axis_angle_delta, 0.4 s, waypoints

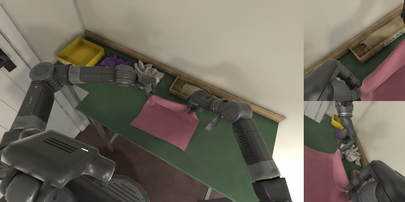R 573 -141 112, 10 21 -97, 40 89 23, 0, tips 15 37 125, 24 49 125, 8 51 127, -10 43 56, -22 42 51. L 571 57 67, -3 -20 -98, -98 17 0, 0, tips 15 -39 125, 24 -50 126, 8 -49 126, -10 -43 56, -22 -42 51. Base. Camera 146 -154 775, 47 23 -85, 49 -87 4

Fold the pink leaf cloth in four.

right position: -3.7 0.1 -2.1; rotation: 0.44 0.69 -0.58 0.1; thumb: 0.1 1.7 -0.6; index: -0.2 -0.6 -0.2; middle: -0.2 -0.9 -0.4; ring: 0.0 -0.1 0.0; little: 0.1 -0.1 0.1
left position: -2.6 0.1 -0.7; rotation: -0.93 0.22 -0.30 0.1; gripper: 0.0; thumb: 0.1 -1.7 -0.6; index: -0.3 0.7 -0.2; middle: -0.3 0.8 -0.4; ring: 0.0 0.0 0.0; little: 0.1 0.1 0.0
base: 0.0 0.0 0.0
